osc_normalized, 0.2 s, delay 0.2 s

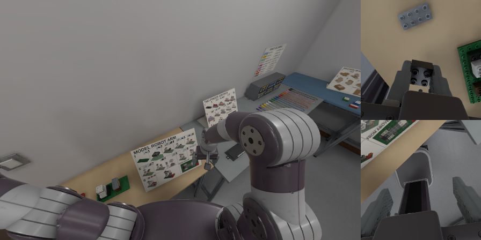R 325 -128 268, 0 0 -100, 0 -100 0, 94. L 111 480 106, 0 1 -100, 100 -6 0, 31. Base. Camera 23 1 869, 72 -1 -69, -1 -100 0

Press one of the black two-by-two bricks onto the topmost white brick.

[0.000, 0.000, 0.000, 0.000, 0.000, 0.000, -1.00, 0.030, -0.001, 0.008, 0.002, 0.001, 0.025, 0.52, 0.000, 0.000, 0.000]
